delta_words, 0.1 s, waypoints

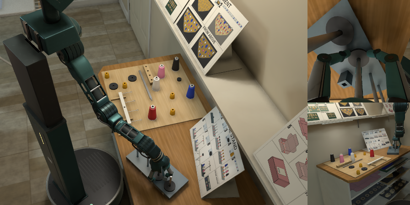R 77 1397 786, 0 100 0, -96 0 28, 50, tips 0 -32 152, 28 16 151, -30 17 152. Base. Camera 1440, 3 74 67, 100 -4 0

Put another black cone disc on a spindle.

R up 1 tipnear 1 close 14t500505499i493495498m508494498 B500500500
